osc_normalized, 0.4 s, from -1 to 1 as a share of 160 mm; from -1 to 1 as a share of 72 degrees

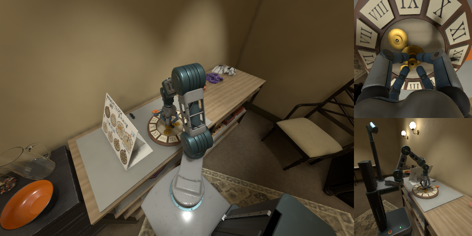R 470 -219 895, 0 0 -100, 68 -74 0, 33, tips 0 -26 157, 26 0 157, 0 26 157, -26 0 157. Base. Head -41 48. Camera 0 112 1566, 51 -44 -74, -65 -76 0

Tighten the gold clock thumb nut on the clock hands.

[0.000, -0.001, -0.003, 0.000, -0.001, 0.656, 0.59, 0.000, 0.000, 0.000, 0.000, 0.000, 0.000, 0.000, 0.000, 0.000, 0.000, 0.000, 0.000, 0.000, 0.000, 0.000, 0.000, 0.000]
